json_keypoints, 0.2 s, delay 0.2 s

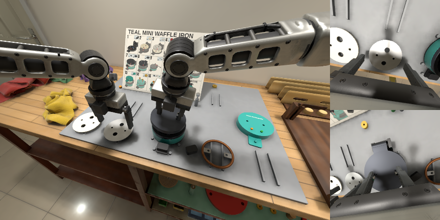R 441 -8 107, 24 8 -97, -25 -96 -14, 61. L 439 185 63, 0 0 -100, -26 -97 0, 110. Base. Head 1 42. Camera 124 1 407, 74 1 -67, 2 -100 0
{"right": {"points": [412.0, -17.3, 223.1, 450.8, 31.3, 112.7, 430.3, -46.5, 101.2]}, "left": {"points": [439.1, 185.6, 183.3, 422.6, 122.8, 63.4, 455.9, 248.1, 63.3]}, "base": [0.0, 0.0, 0.000], "head": [0.018, 0.733]}

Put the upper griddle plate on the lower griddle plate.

{"right": {"points": [411.0, -20.5, 220.7, 448.8, 23.4, 109.6, 430.6, -45.5, 99.5]}, "left": {"points": [439.0, 185.6, 183.4, 422.4, 122.8, 63.4, 455.8, 248.1, 63.3]}}
